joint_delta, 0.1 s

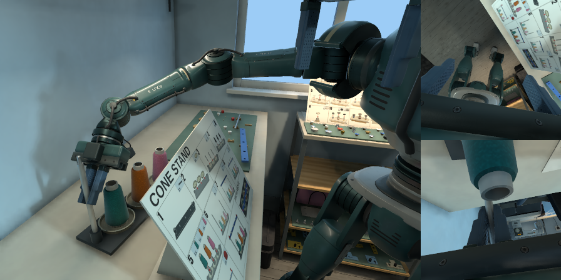R joints 83 42 -107 49 -33 46 107, 667 -300 954, 44 56 -70, -79 61 -1, 11. L joints 127 13 -89 92 -53 97 -98, 352 -9 1257, 0 0 -100, 0 -100 0, 110. Torso joints 454. Base. Camera 635 187 1295, -43 -80 -42, -89 46 3

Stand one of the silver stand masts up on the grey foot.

R499499501499500500499515 L500500500499500500500500 B500500500
